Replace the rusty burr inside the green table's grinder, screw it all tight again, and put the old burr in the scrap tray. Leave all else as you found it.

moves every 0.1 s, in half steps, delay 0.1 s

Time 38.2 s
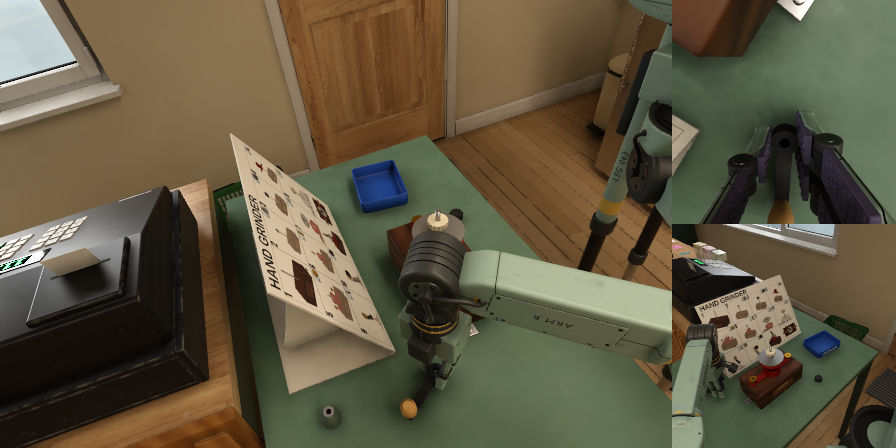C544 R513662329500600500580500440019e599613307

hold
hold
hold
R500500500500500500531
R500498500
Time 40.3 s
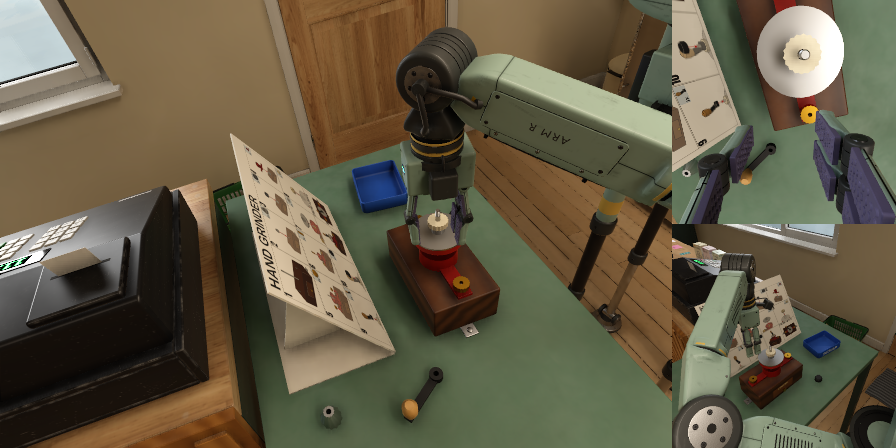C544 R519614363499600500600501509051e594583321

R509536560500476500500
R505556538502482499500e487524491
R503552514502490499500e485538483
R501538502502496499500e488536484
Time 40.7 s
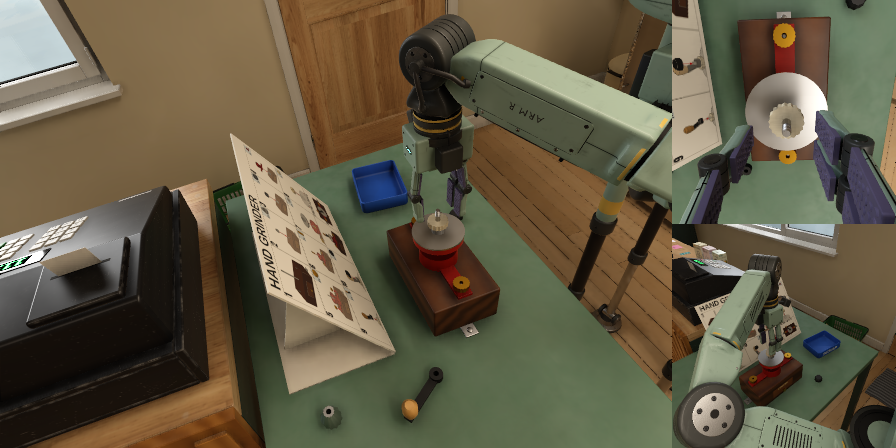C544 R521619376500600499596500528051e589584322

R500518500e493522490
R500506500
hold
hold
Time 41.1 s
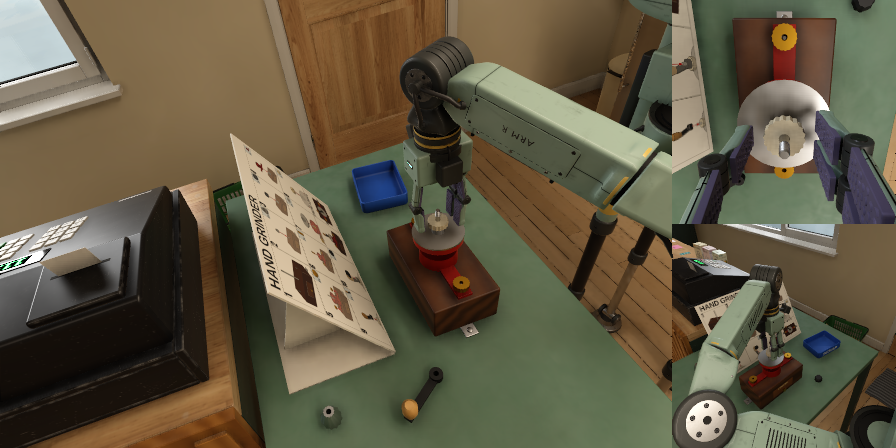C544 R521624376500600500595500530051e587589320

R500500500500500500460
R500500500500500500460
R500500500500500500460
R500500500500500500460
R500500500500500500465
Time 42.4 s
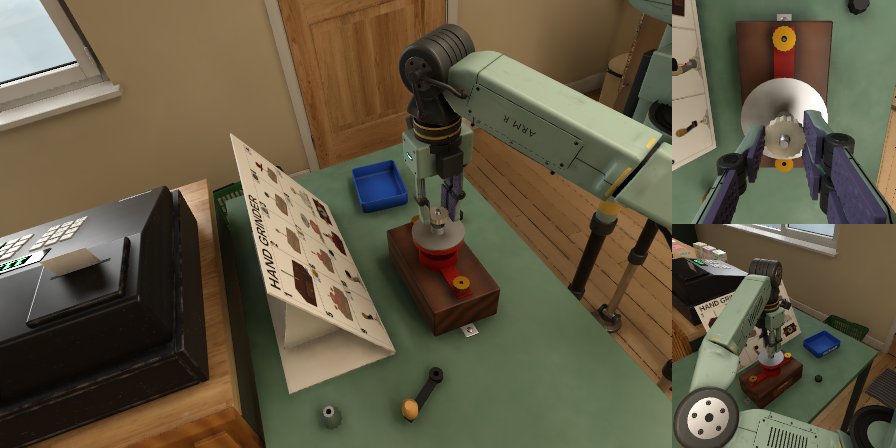C544 R521619376500600500595500530031e587587321

R477466527
R461490548
R444514568
R437536576
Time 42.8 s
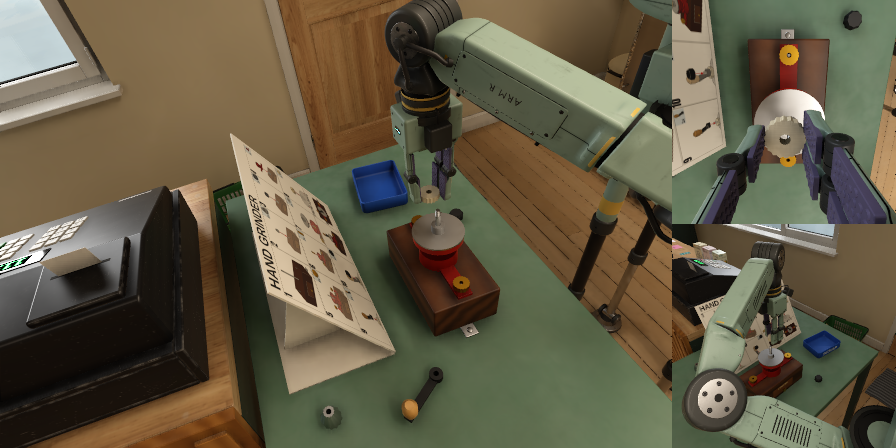C544 R517612382501600500595499530031e581583327

R437552576e425526541
R441568571e423548533
R449580563e434550528
R454590556
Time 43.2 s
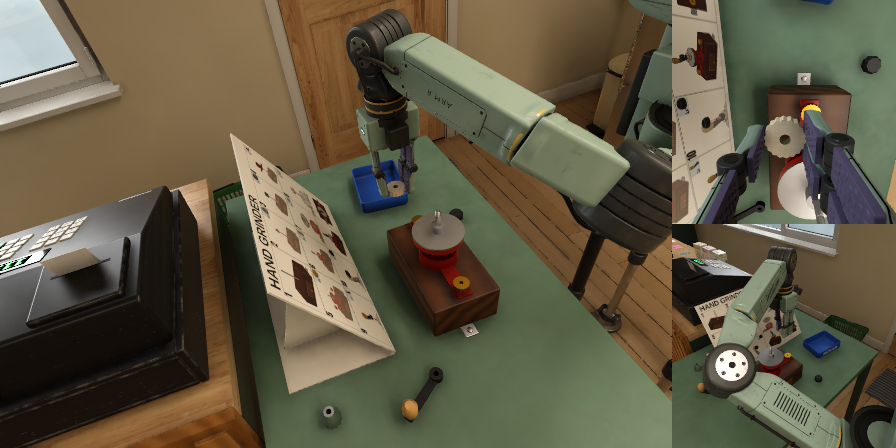C544 R504621397501600500595499530031e565587337

R459594549
R465602542
R472606534
R481602525
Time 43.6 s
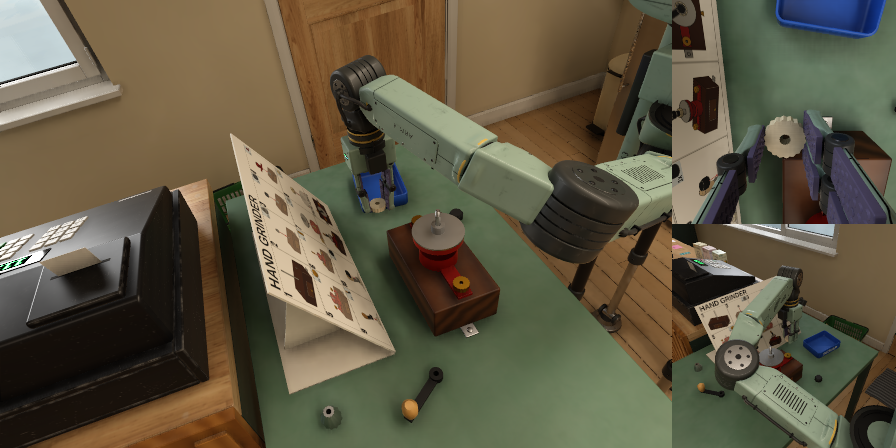C544 R496641408501600499595499530031e555596342

R487594515
R493574508
R497548504
R500524500
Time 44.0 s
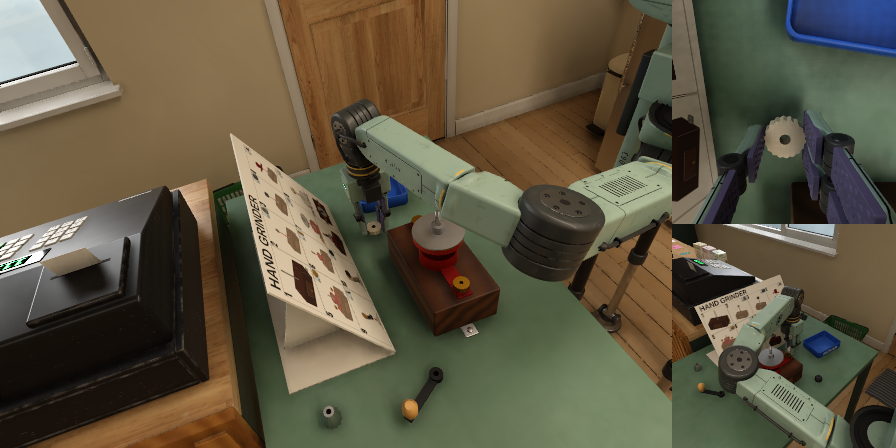C544 R492660412500600500595500530031e550605343

R502510499
hold
R500500500
hold
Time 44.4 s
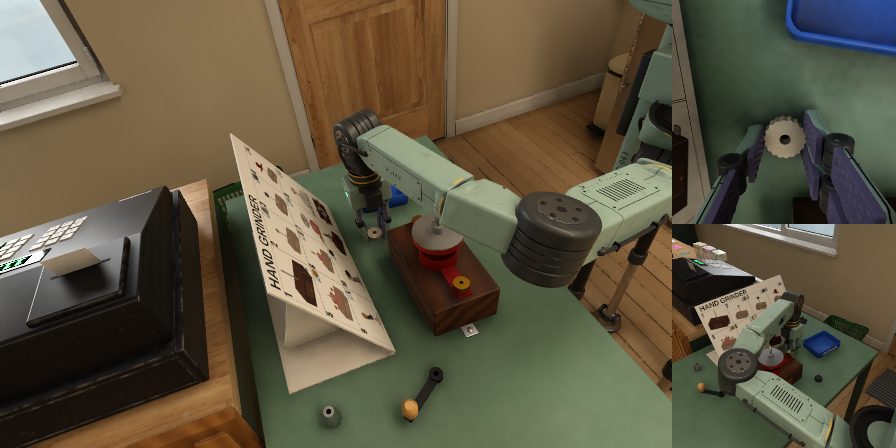C544 R492664412500600500595500530031e550606342

R500500500500500500515
R500500500500500500511
hold
hold
hold
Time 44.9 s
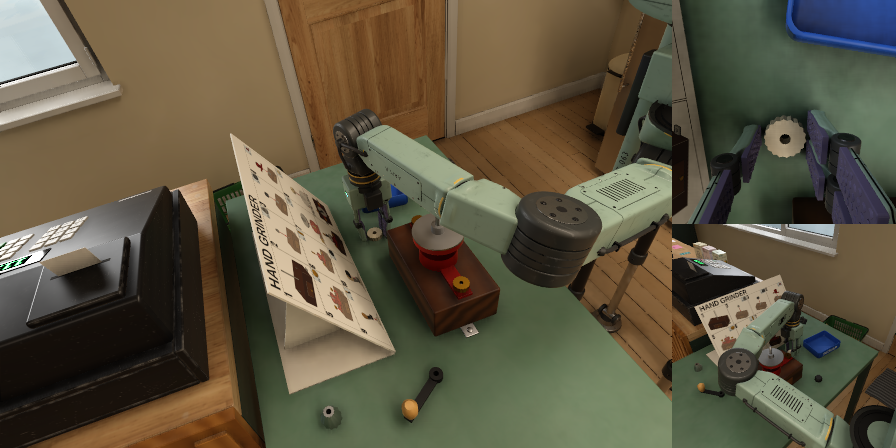C544 R492664412500600500595500530042e550606342

hold
R500490500
R500474500
R504448494
R511422486
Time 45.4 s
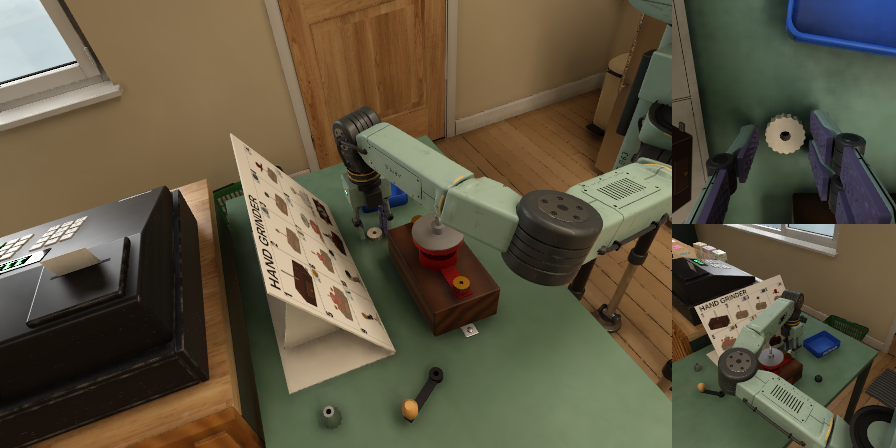C544 R492661412500600500595500530042e550605343

R518404478
R525398470
R531402463
R535404458
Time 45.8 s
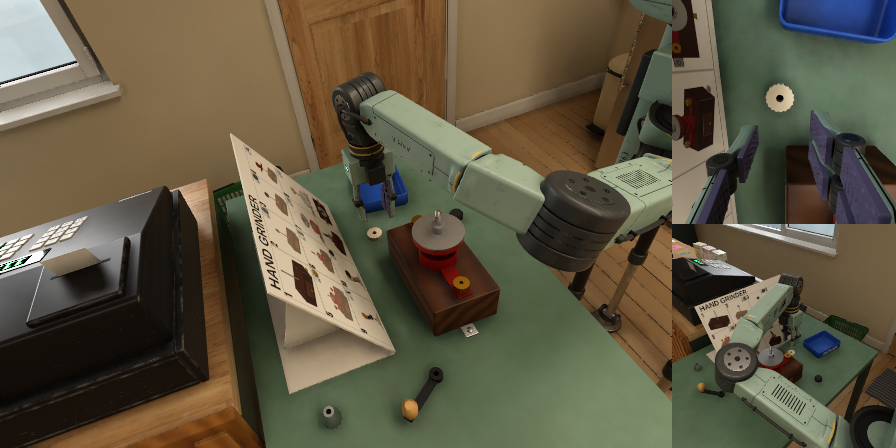C544 R496643407500600500595500530042e555597341

R539410452
R543416448
R549418440
R552426439
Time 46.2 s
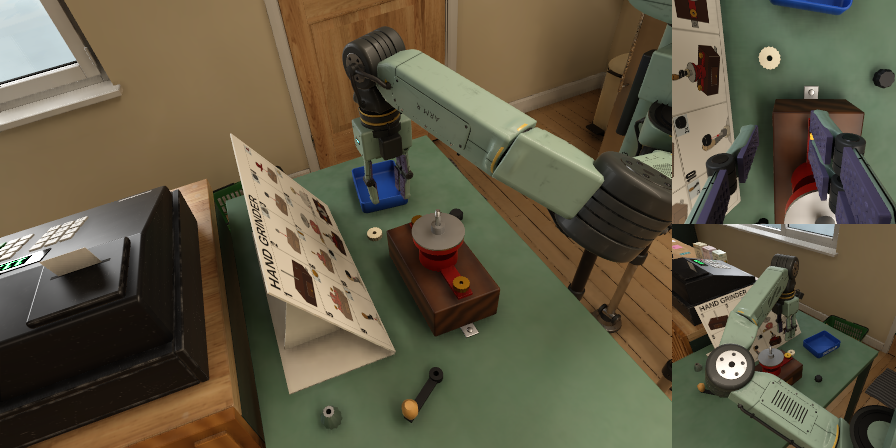C544 R504623398499600500595500530042e565588336

R555440431
R558462427
R554496433
R542532448
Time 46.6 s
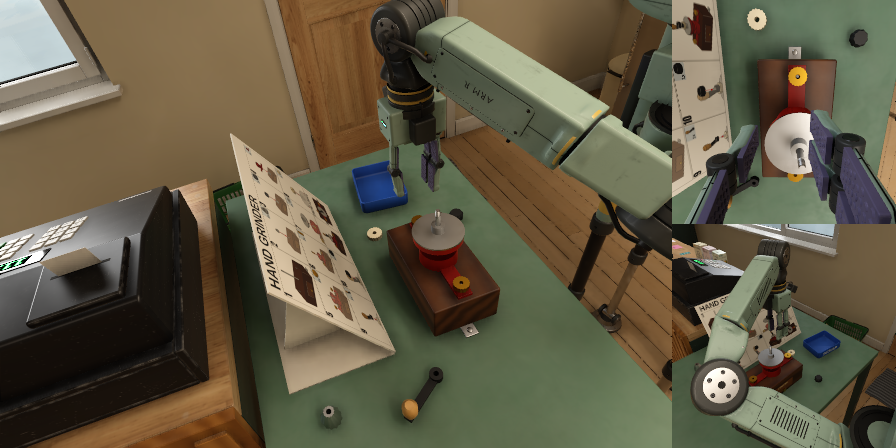C544 R515611384499600500595501530042e577585328

R525560470
R511574486
R503568496
R500548500
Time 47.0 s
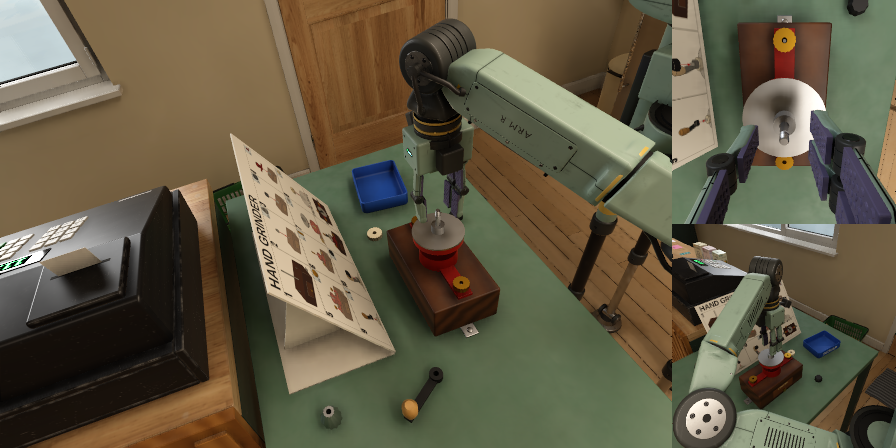C544 R521621376500600500595500530042e585591320

R500526500
R500510500
hold
hold
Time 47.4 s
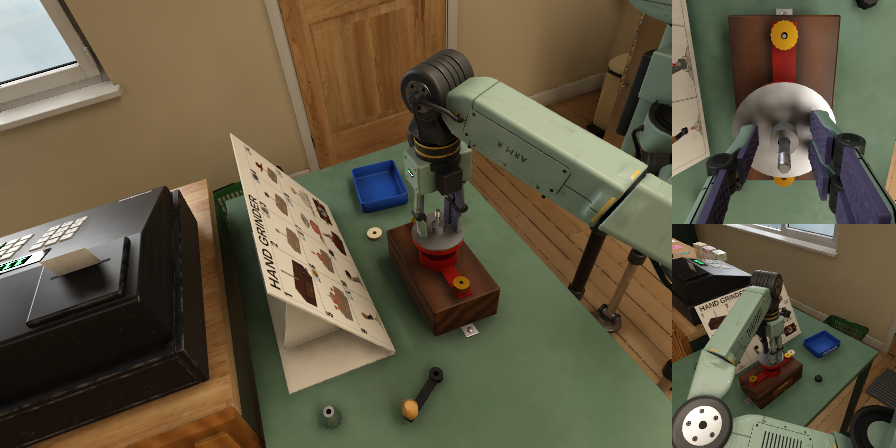C544 R521628376500600500595500530042e585595318

hold
R500500500500500500460
R500500500500500500460
R500500500500500500460
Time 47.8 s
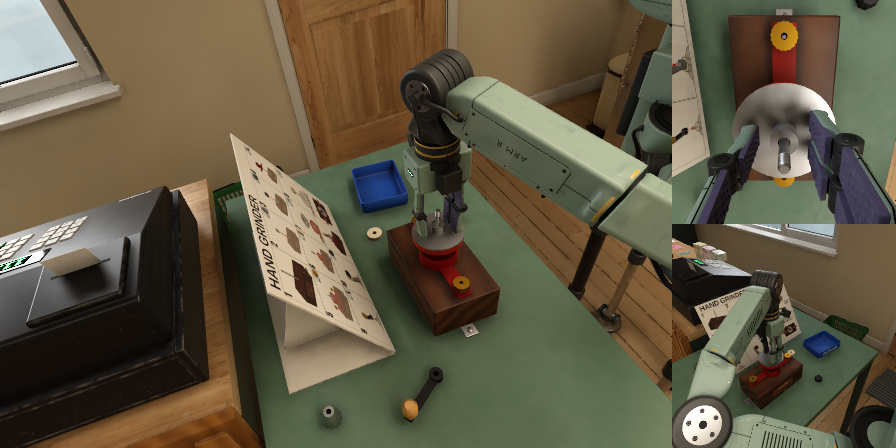C544 R521628376500600500595500530038e585595318

hold
hold
hold
hold
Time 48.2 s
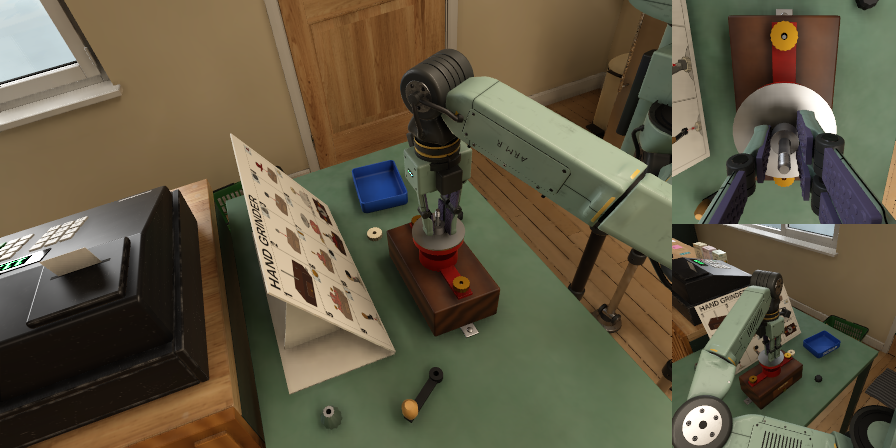C544 R521628376500600500595500530021e585595318

hold
R500498500
R500482500
R500462500
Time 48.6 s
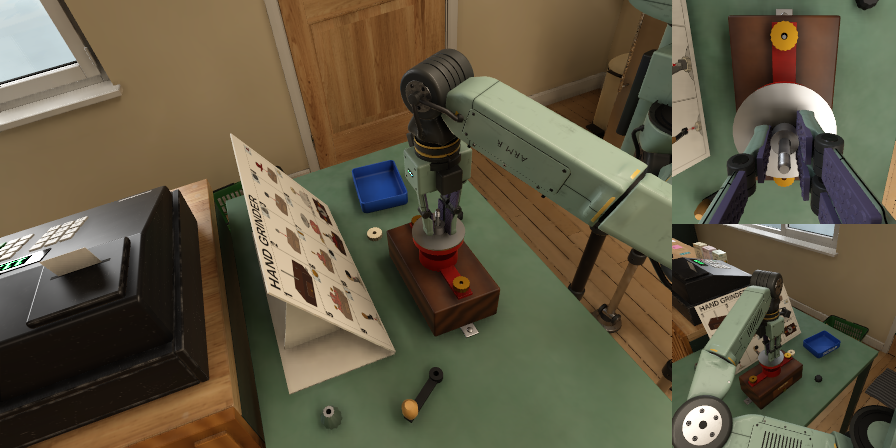C544 R521628376500600500595500530020e585595318

R500432500
R501412502
R502408508
R503424521
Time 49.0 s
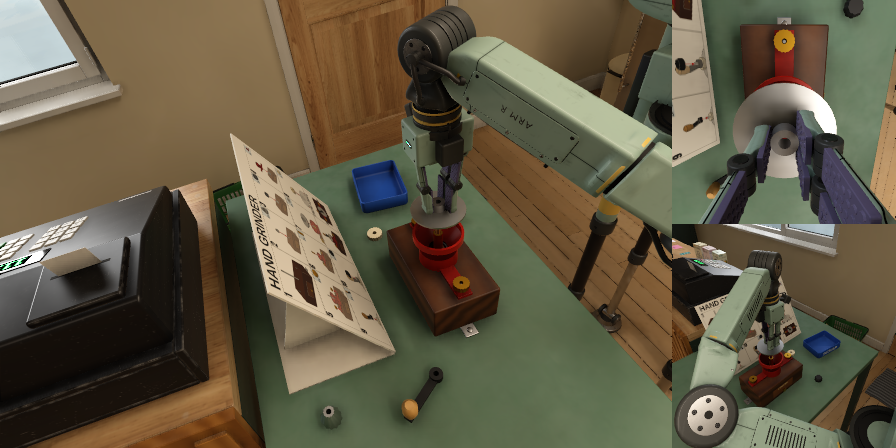C544 R522613377500600500595500530020e584589321

R508458543
R509494564
R513528581
R515550589
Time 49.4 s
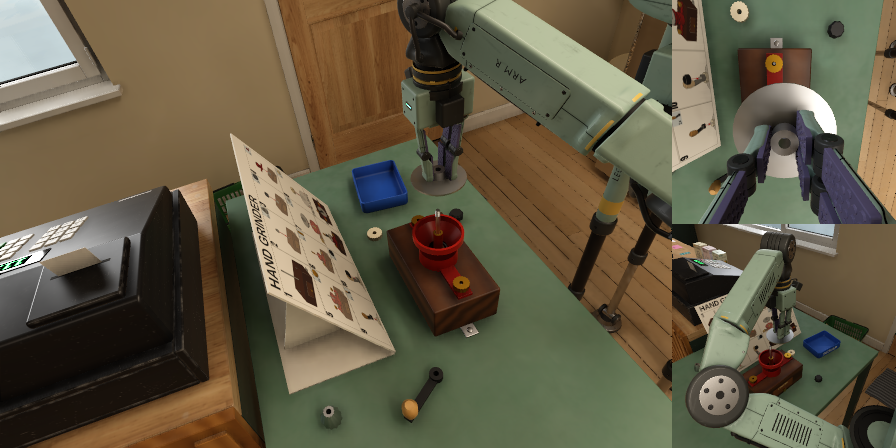C544 R523606387500600500595500530020e581582327

R515564590
R515566584e447532515
R513570581e440540518
R511574581
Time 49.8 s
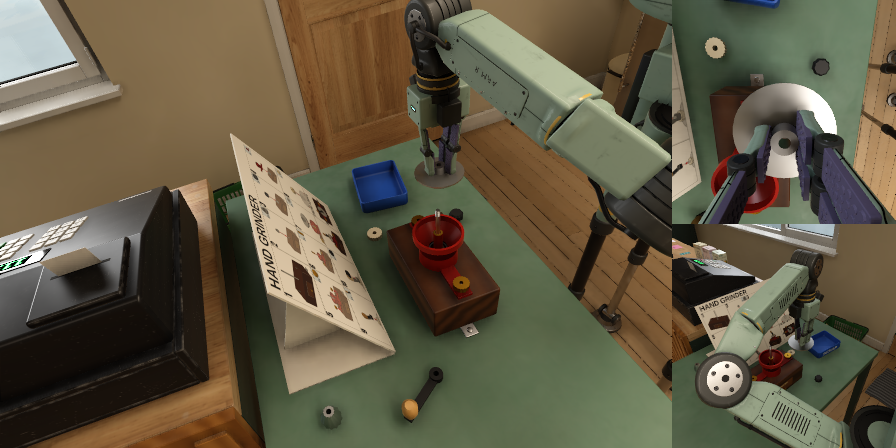C544 R526619405500600499595500530020e574584332

R513576581e445530529
R514574578e437542531
R514580578e442538535
R512578574e453524541
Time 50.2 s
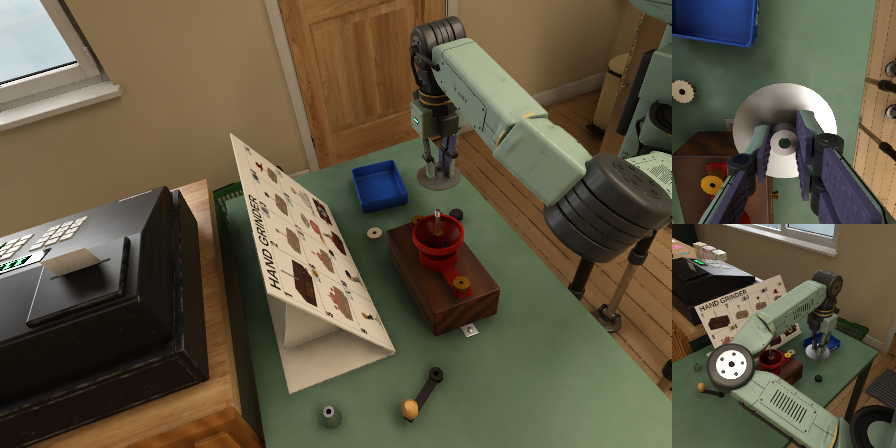C544 R529635422500600499595500530020e561591338

R514580573
R511580573
R508574563
R509564551
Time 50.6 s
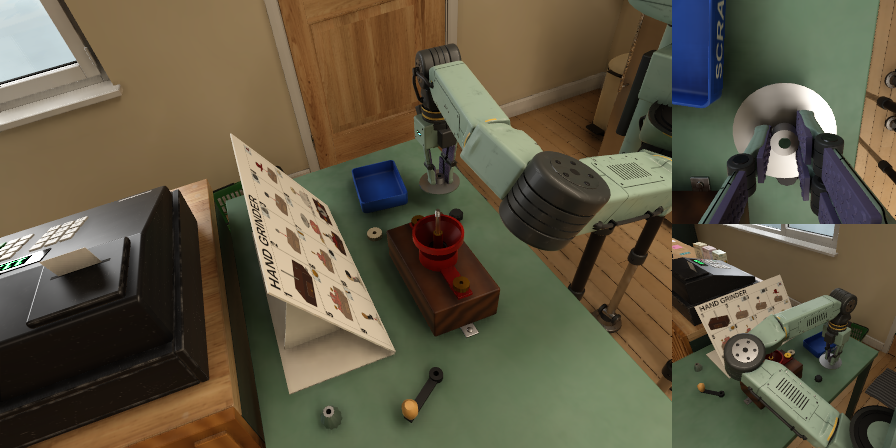C544 R532652437500600499595500530020e551595348

R506546530
R502528513
R499512503
hold
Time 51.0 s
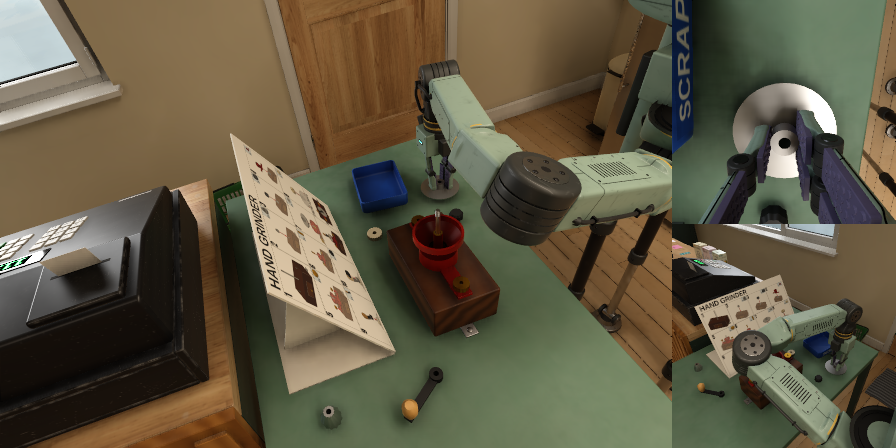C544 R533661443500600500595500530020e547598354

hold
R500500500
R500500500500500500515
R500500500500500500507
hold
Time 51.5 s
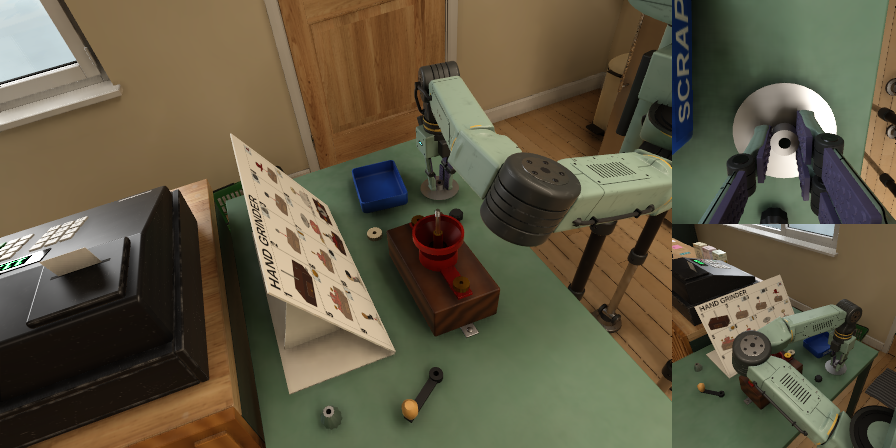C544 R532661443500600500595500530022e546599353

hold
R500498500
R500480500
R500458496e498506496
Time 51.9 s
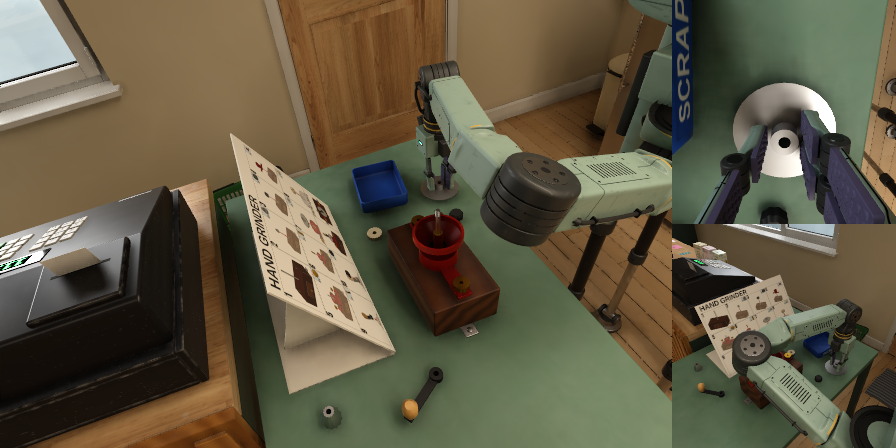C544 R533661443500600500595500530027e546599353

R496432478e503512483
R492418457e518498469
R490410438
R489408427
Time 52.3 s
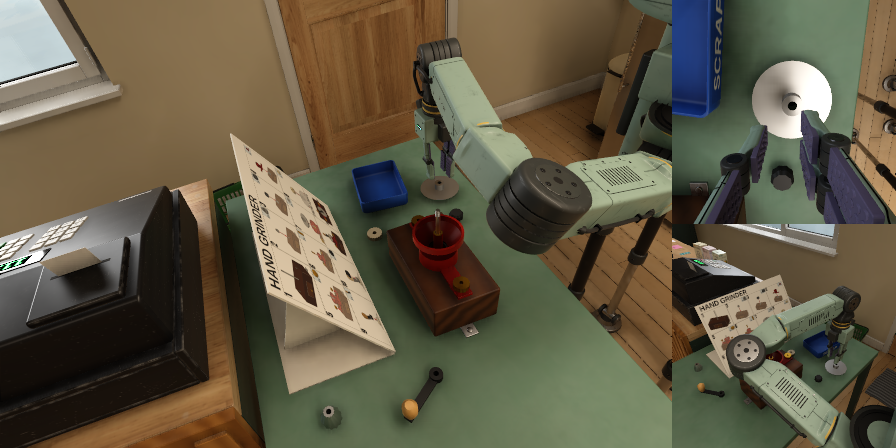C544 R531646437500600500595500530027e548599350

R485414420
R485422416e553470454
R485424410
R485428407
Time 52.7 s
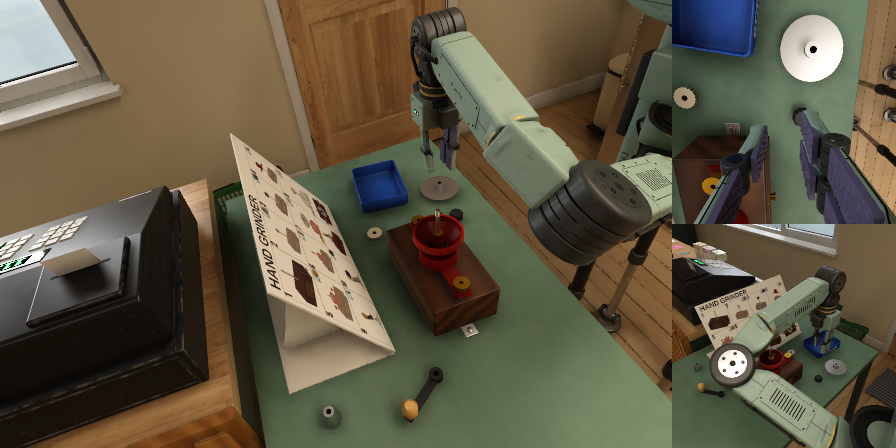C544 R529628420500600501595500530027e558594340

R485436405
R482440400
R482448395e549492463
R482460395e554488465
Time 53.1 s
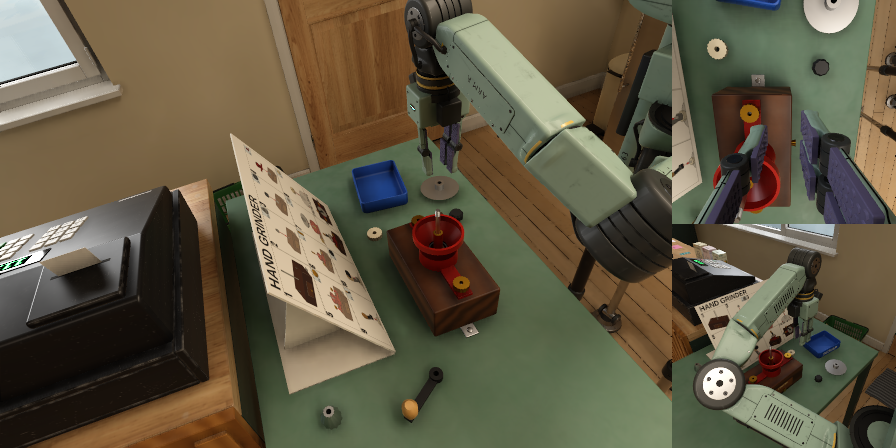C544 R525615400500600501595500530027e568592331

R483482397e563484465
R485508407e555496466
R488544430
R493572463
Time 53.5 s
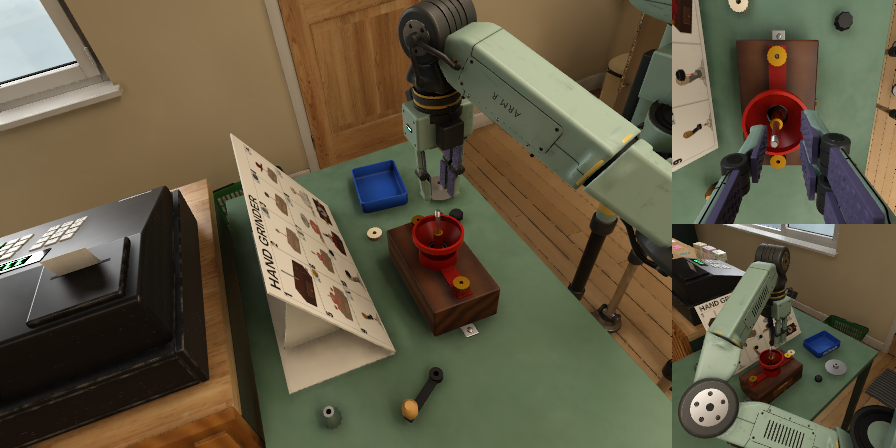C544 R522613379500600501595500530027e580590323

R497584488e523520478
R498580496e526504485
R502558499e515506490
R500538500
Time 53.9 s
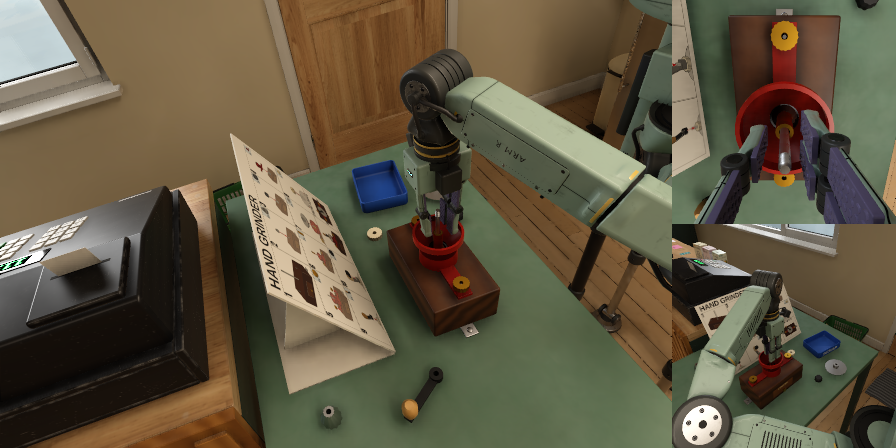C544 R521630376500600500595500530027e584595318

R500518500
hold
hold
hold
R500500500500500500473
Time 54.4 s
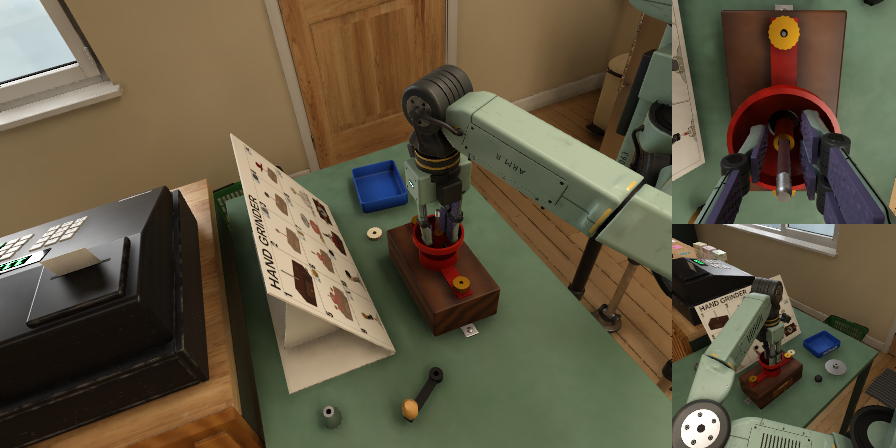C544 R521633376500600500595500530027e585597317

hold
hold
hold
hold
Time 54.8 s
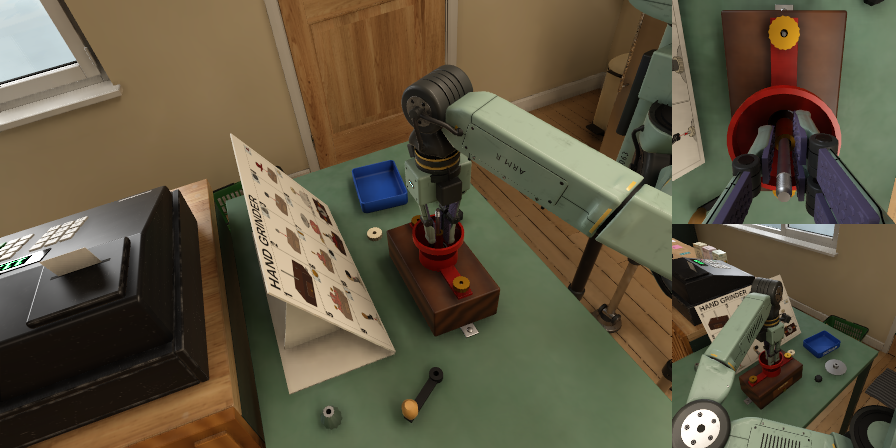C544 R521633376500600500595500530014e585597317

hold
hold
hold
R500490500
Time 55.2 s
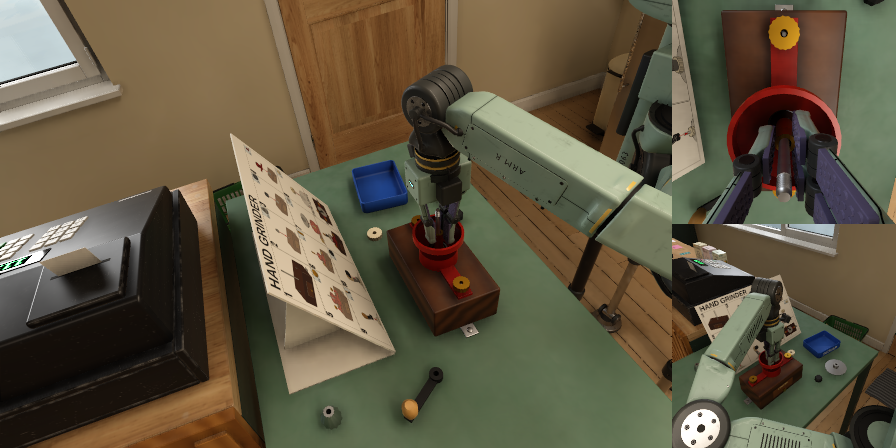C544 R521633376500600500595500530014e585597317

R500472500
R500444500
R500416500
R500400500
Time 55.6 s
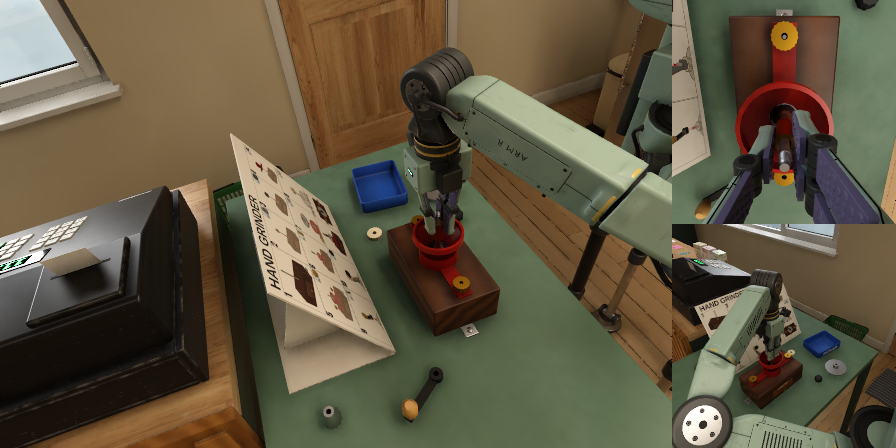C544 R521625376500600500595500530013e585594318

R500398500
R503420492
R508452476
R515490453
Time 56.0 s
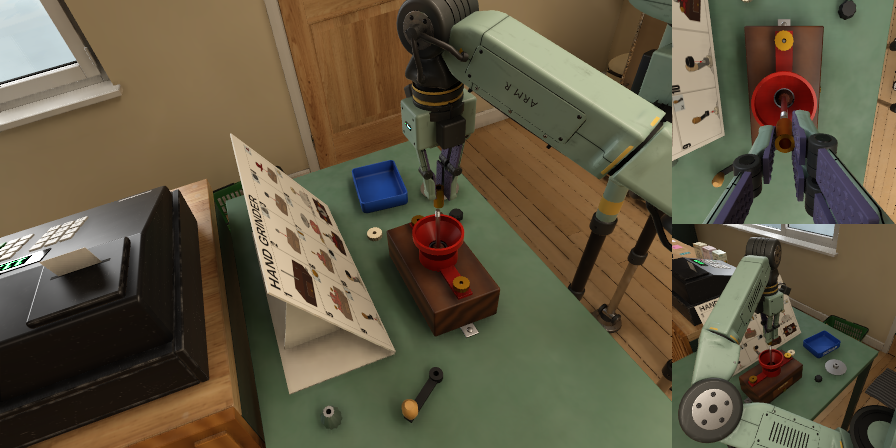C544 R522606375500600500595500530013e584585323

R522526431
R526556421
R524570421e571530458
R525578423e575528463
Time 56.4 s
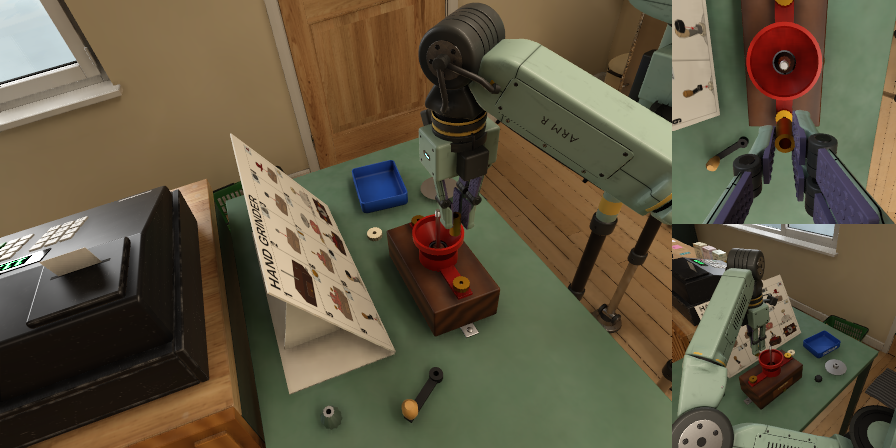C544 R526613361500600500595500530013e592591317

R525580428e568536466
R521588429e569530473
R519592435e565530477
R519592444
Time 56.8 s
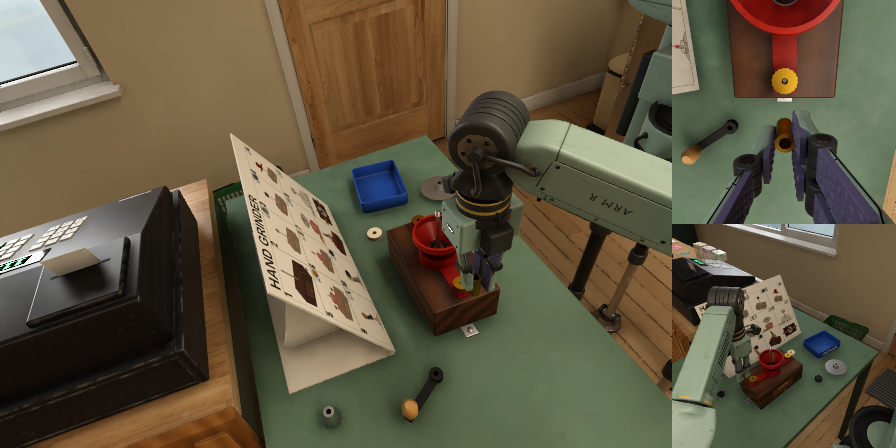C544 R531631346500600500595500530013e607597310

R516598447
R512592461
R507580479
R504562494
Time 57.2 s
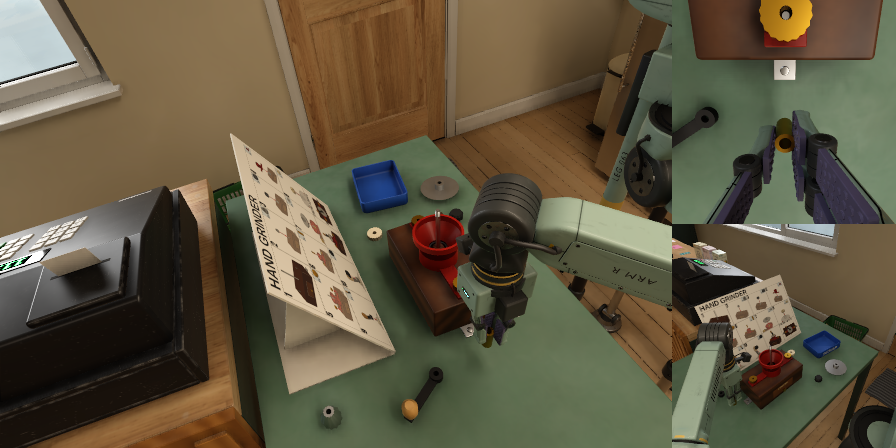C544 R534651336500600501595500530013e616607305

R502542499
R500522500
hold
R500500500
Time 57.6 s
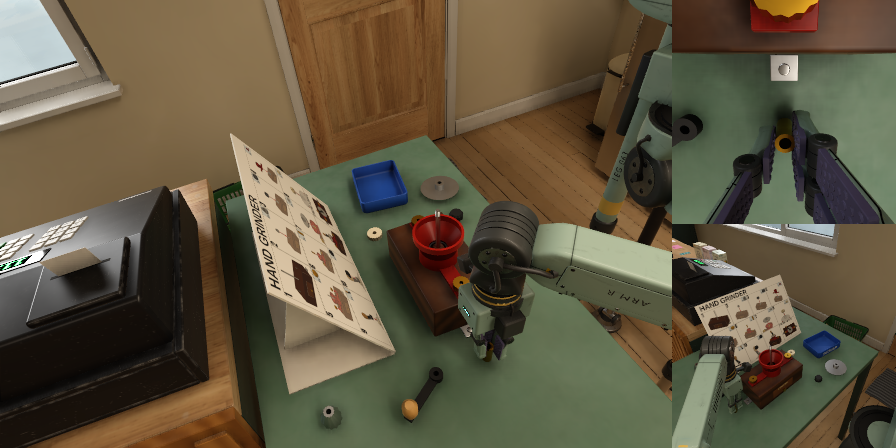C544 R534659336500600500595500530013e618612304

hold
hold
R500500500500500500521
hold
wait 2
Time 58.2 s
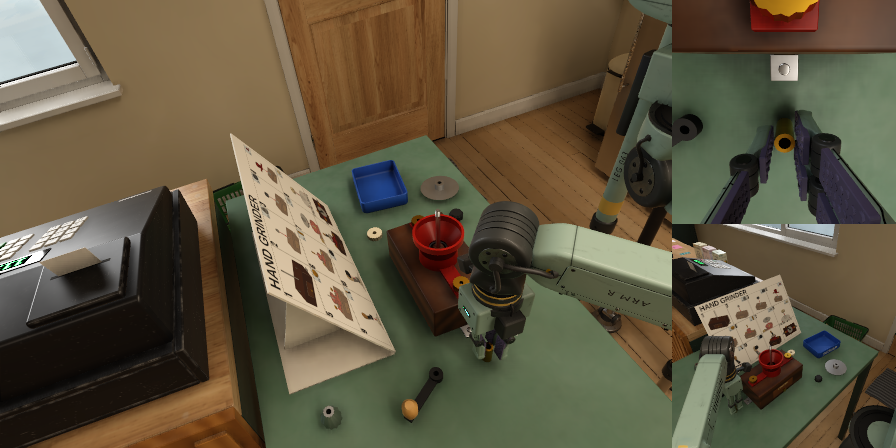C544 R534659336500600500595500530021e618612304

hold
hold
R500490500
R500472500
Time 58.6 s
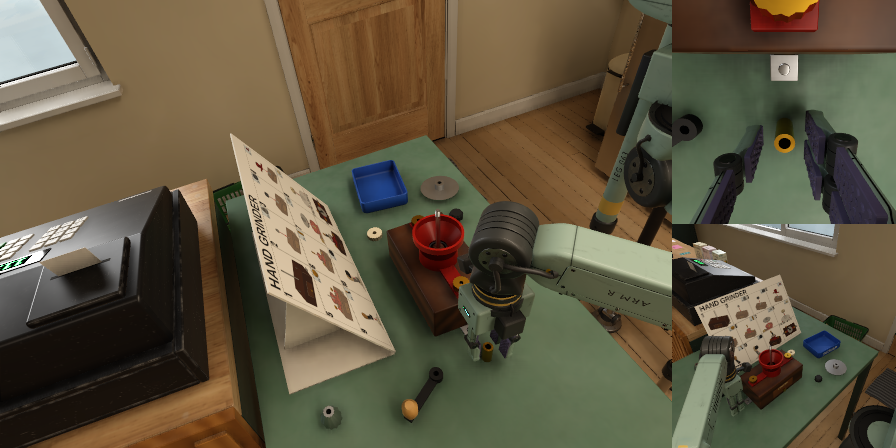C544 R534659336500600500595500530034e618612304

R501446502
R504422503500502500500e507430519
R509408518500504500500e511418523
R519404539500506500500
